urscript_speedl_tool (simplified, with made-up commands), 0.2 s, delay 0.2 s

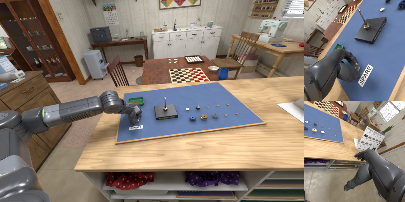R 411 192 66, 0 100 0, 52 0 86, 96, tips 15 -12 123, 21 106 124, 4 106 125, -13 107 122, -28 104 102. L -124 464 460, 0 100 0, -41 0 -91, 28, tips 15 -25 125, 24 -68 126, 6 -69 125, -10 -40 66, -21 -39 59. Base. Head 31 29. Camera 492, -5 60 80, 100 8 0

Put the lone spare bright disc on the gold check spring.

right: speedl(in_tool([0.000, 0.000, 0.000, 0.00, 0.00, 0.00]), a=5)
right: rq_move(0)
right: set_thumb([0.000, 0.000, 0.000])
right: set_index([0.000, 0.000, 0.000])
right: set_middle([0.000, 0.000, 0.000])
right: set_ring([0.000, 0.000, 0.000])
right: set_little([0.000, 0.000, 0.000])
left: speedl(in_tool([0.000, 0.000, 0.000, 0.00, 0.00, 0.00]), a=5)
left: rq_move(227)
left: set_thumb([0.005, -0.024, -0.007])
left: set_index([-0.005, 0.011, -0.002])
left: set_middle([-0.002, 0.009, -0.004])
left: set_ring([0.000, 0.000, -0.008])
left: set_little([0.002, 0.000, -0.011])
set_base([0.000, 0.000, 0.00])
set_head([0.00, 0.00])
